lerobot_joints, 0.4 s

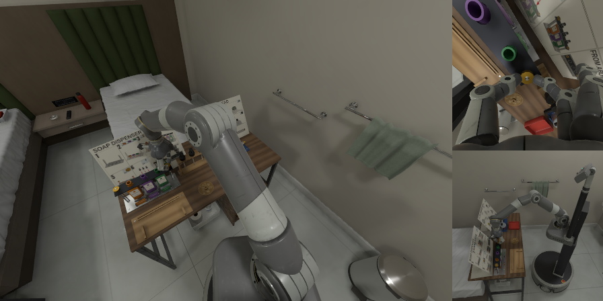R joints -31 46 15 76 -32 70 35, 568 423 144, 0 0 -100, 99 -12 0, 21, tips 0 -24 175, 30 101 174, 0 20 177, -30 97 175. Torso joints 760. Base. Camera 19 150 823, 67 -6 -74, -8 -100 0
{"j1.pos": -30.6, "j2.pos": 45.7, "j3.pos": 15.0, "j4.pos": 75.7, "j5.pos": -31.9, "j6.pos": 70.4, "j7.pos": 34.7, "grip.pos": 14, "thumb_x.pos": 0.0, "thumb_y.pos": -23.7, "thumb_z.pos": 175.1, "index_x.pos": 30.3, "index_y.pos": 100.5, "index_z.pos": 173.8, "middle_x.pos": 0.0, "middle_y.pos": 20.2, "middle_z.pos": 176.9, "ring_x.pos": -30.3, "ring_y.pos": 97.5, "ring_z.pos": 174.8, "t1.pos": 760.3, "forward.pos": 0.0, "left.pos": 0.0, "turn_left.pos": 0.0}

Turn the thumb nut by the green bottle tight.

{"j1.pos": -31.2, "j2.pos": 45.8, "j3.pos": 14.1, "j4.pos": 75.4, "j5.pos": -31.2, "j6.pos": 70.5, "j7.pos": 38.3, "grip.pos": 5, "thumb_x.pos": 0.0, "thumb_y.pos": -22.9, "thumb_z.pos": 174.7, "index_x.pos": 30.3, "index_y.pos": 97.1, "index_z.pos": 175.5, "middle_x.pos": 0.0, "middle_y.pos": 18.5, "middle_z.pos": 176.7, "ring_x.pos": -30.3, "ring_y.pos": 94.9, "ring_z.pos": 176.7, "t1.pos": 760.3, "forward.pos": 0.0, "left.pos": 0.0, "turn_left.pos": 0.0}
